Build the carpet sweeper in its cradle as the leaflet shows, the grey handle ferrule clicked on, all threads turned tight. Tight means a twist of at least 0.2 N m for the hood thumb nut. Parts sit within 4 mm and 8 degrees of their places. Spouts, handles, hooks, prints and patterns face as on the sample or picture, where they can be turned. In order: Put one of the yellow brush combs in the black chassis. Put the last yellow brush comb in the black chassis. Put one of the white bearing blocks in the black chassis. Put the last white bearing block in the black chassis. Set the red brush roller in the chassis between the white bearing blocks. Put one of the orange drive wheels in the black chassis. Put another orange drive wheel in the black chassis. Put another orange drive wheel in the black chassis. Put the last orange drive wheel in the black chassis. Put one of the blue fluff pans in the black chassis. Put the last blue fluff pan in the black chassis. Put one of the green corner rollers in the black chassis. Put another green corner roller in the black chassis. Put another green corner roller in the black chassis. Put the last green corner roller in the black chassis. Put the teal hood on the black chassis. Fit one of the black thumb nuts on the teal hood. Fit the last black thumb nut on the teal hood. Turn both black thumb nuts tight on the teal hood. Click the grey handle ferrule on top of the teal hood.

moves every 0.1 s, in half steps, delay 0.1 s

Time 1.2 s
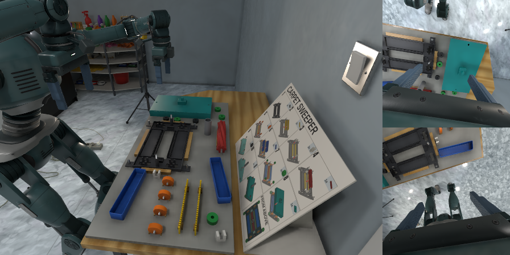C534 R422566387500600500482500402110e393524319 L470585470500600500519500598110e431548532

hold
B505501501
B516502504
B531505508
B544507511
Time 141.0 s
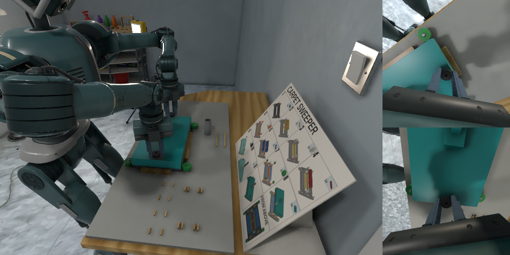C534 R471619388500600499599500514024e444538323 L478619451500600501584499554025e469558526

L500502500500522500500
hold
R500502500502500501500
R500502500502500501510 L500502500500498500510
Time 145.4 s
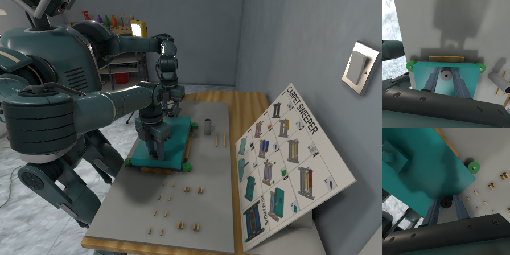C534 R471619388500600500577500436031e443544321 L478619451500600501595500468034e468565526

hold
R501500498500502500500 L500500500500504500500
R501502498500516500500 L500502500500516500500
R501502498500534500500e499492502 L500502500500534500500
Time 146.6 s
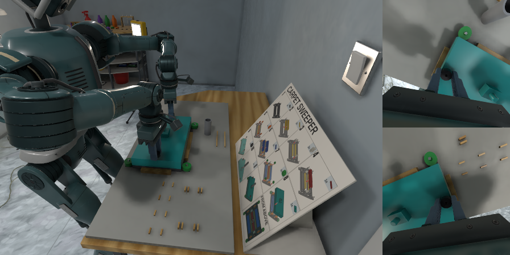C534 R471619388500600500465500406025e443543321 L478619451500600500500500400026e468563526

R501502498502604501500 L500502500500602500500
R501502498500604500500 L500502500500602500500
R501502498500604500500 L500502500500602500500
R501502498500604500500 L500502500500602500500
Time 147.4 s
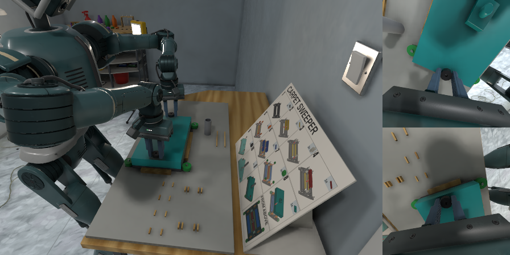C534 R471619388500600500406500534025e443542322 L478619451500600500400500498026e468561526

R499502497499602502500 L500502500500602500500
R499502497499604502500 L500502500500602500500
R499502497499604502500e501496503 L500502500500602500500
R499502497501604503500 L500502500500602500500
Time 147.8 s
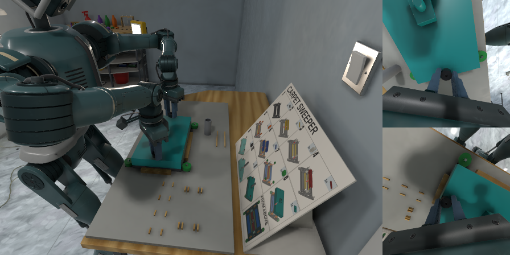C534 R471619388501600500457500590025e443541322 L478619451500600500427500569026e469560526

R499502497501602503500 L500502500500602500500
R499502497501602503500e501496503 L500502500500602500500e503490499
R501502498501604503500 L500502500500602500500
R501502498499604502500 L500502500500602500500
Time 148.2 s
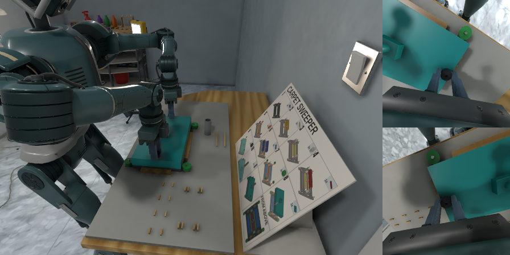C534 R471619388500600500532500595025e443540322 L478619451500600501496499600026e469559526

R501502498500604500500e499494502 L500502500500602500500
R501502498500604500500 L500502500500602500500
R501502498499602502500 L500502500500602500500
R501502498500596500500 L500502500500594500500
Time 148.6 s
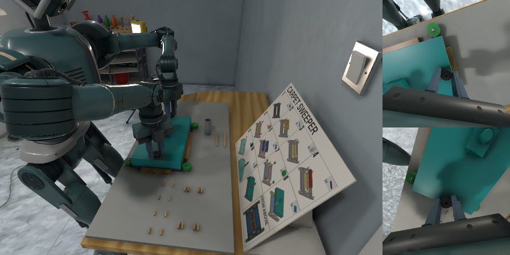C534 R471619388500600500590500544025e443539323 L478619451500600501567499574026e469558526

R501500498500560500500 L500500500500558500500
R501500498500522500500 L500500500500520500500
hold
hold
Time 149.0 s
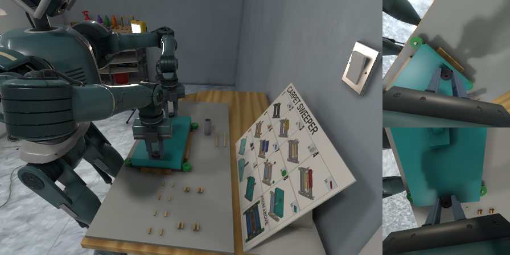C534 R471619388500600500600500500025e443539322 L478619451500600501593500537026e469558526

R500500500500500500510 L500500500500500500510
R501500498500500500509 L500500500500500500508
hold
hold
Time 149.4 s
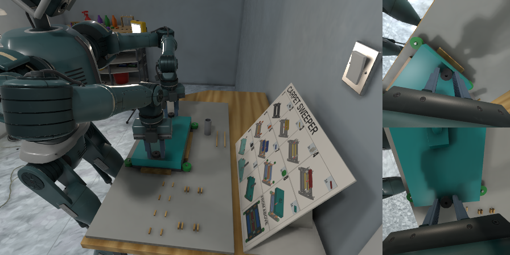C534 R471619388500600500600500500034e443539322 L478619451500600501593500537034e469558526

R499502502500498500500 L500500500500498500500
R499500502500484500500e501494503 L500500500500484500500
R500500500500466500500 L501500498500466500500
R500500500500436500500 L501500498500436500500e501498498
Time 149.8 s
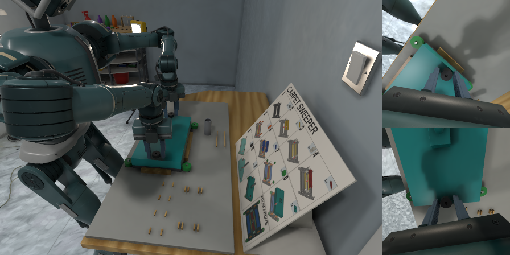C534 R471619388500600500600500505034e443539323 L478619451500600501591500541034e469558526

R500500500500410500500 L500500500500410500500
R500500500500400500500 L500500500500400500500
R500500500500398500500 L500502500500398500500
R500500500501396498500 L500500500500396500500e500502500
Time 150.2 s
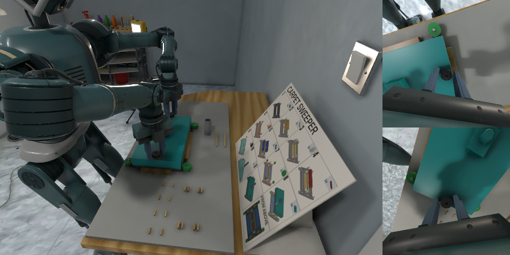C534 R471619388500600500579500561034e444539322 L478619451500600501551499586034e469558525

R500500500501396498500 L499500502500396500500
R500500500500398500500 L499500502500398500500
R500500500500398500500e499496502 L500500500500398500500
R500500500500396500500 L500500500500396500500e501498498
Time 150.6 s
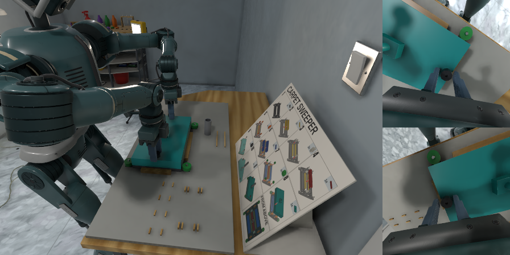C534 R471619388500600500512500599034e443541322 L478619451500600501475499597034e469559526

R500498500501396498500 L500500500500396500500
R500500500501396498500 L500498500500396500500
R500502500500396500500 L500500500500396500500
R500500500500398500500 L500500500500398500500
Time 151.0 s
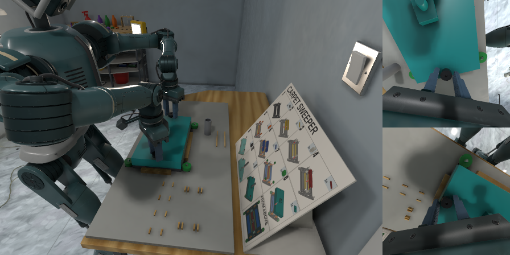C534 R471619388500600500438500578034e443541322 L477619451500600501414499550034e469560526

R500500500500398500500 L500502500500398500500
R500500500501396498500e500498500 L500500500500396500500e501500503
R502500501501396498500 L500500500500396500500
R500500500500396500500 L500500500500398500500
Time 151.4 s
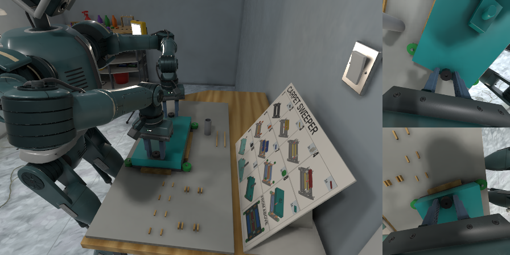C534 R471619388500600500401500512034e443542321 L478619451500600500403500474034e468561526

R500500500500398500500 L500500500500398500500
R500500500501398498500 L502500501500396500500
R500500500501396498500e500500500 L500500500502396501500
R500500500498396499500 L500500500502396501500
